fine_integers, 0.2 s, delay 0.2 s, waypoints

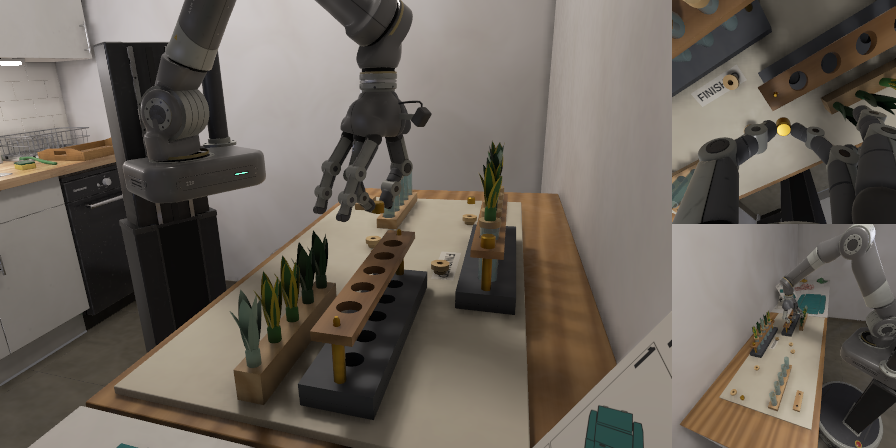R 584 122 175, 0 -5 -100, -3 -100 5, 16, tips 0 -21 175, 30 98 175, 0 18 178, -30 98 174. Camera 1143 -422 380, -74 60 -30, 64 77 -5
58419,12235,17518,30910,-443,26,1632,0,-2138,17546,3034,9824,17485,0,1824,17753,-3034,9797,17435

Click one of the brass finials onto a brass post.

64041,4970,19680,30831,2574,121,160,0,-1106,17155,3034,9424,17585,0,321,17201,-3034,9528,17627
